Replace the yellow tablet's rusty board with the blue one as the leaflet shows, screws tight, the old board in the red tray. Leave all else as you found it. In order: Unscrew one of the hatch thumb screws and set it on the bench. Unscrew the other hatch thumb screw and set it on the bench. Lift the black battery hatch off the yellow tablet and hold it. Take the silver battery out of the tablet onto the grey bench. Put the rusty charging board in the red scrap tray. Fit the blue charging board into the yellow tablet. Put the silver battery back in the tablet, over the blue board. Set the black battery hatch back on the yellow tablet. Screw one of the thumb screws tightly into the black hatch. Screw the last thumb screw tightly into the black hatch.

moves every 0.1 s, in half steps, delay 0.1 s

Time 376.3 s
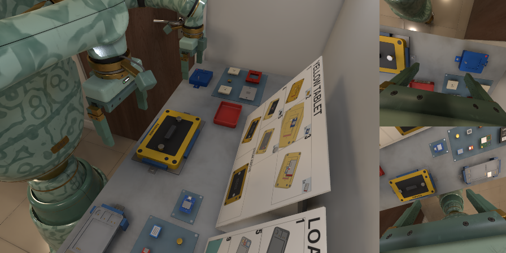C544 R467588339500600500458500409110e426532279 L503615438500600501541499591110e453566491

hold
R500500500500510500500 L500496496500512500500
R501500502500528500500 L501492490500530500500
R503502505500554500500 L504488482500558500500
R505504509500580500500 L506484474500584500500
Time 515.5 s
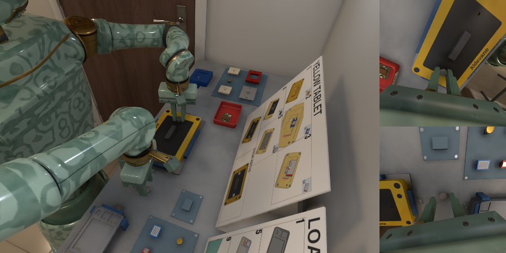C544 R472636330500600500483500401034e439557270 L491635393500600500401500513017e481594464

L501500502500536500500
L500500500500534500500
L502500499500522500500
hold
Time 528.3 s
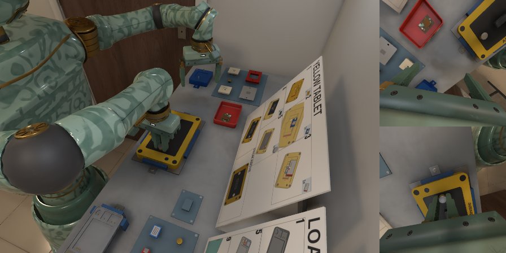C544 R479635362500600500415500553017e452563297 L509619424500600500402500479110e470583483

R495498498498626501500
R495498498498626501500e503520496
R496498500500626500500
R496498500500624500500
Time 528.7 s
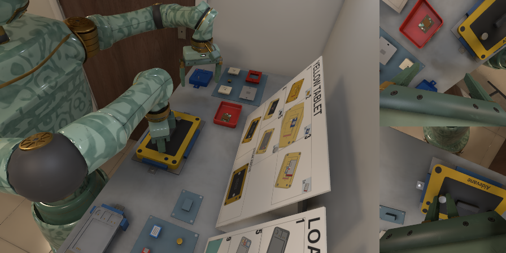C544 R479635362500600500490500599017e453567296 L509619424500600500402500479110e470583483

R496498500501624502500
R496498500501626502500
R496498500501626502500
R496498502499626503500
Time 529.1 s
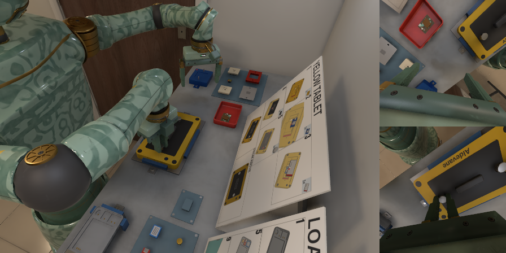C544 R479635362500600500571500570017e453571295 L509619424500600500402500479110e470583482

R496498502499626503500
R496498502500626500500e502532499
R498498501500618500500
R498498501500574500500
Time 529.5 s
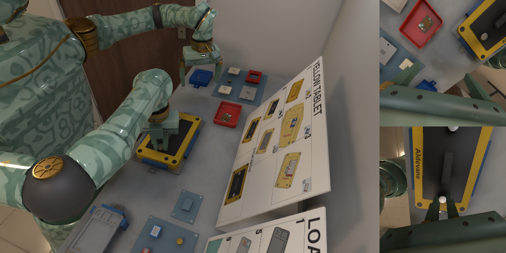C544 R479635362500600500599500488017e453576294 L509619424500600500402500479110e470583483

R498496501501530502500
hold
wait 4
R498494501500500500500
hold
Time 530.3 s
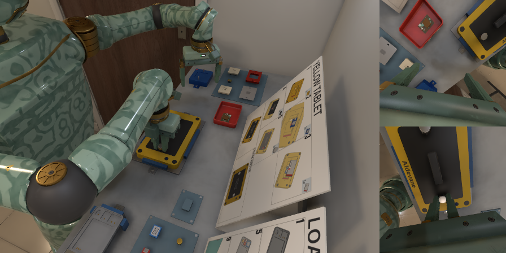C544 R479635362500600500594500466017e454579294 L509619424500600500402500479110e470583483

hold
R498496501
hold
R498496501502472499510
R498496501502426499509
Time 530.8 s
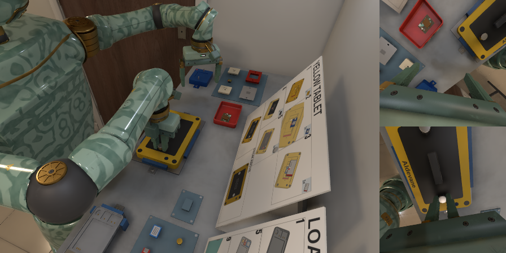C544 R479635362500600500595500467018e454579295 L509619424500600500402500479110e470583483

R498498501500390500500
R500500500500376500500
R500500500500374500500
R497500499500376500500
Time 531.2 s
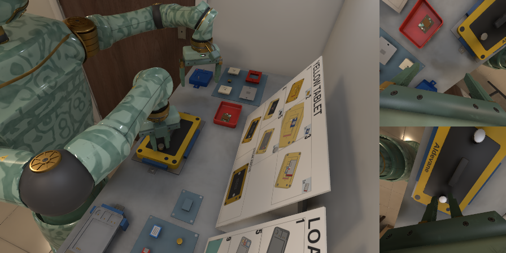C544 R479635362500600500590500543026e454574295 L509619424500600500402500479110e470583483

R497498499502376499500
R498498501502374499500
R500498500500374500500
R500498500500376500500
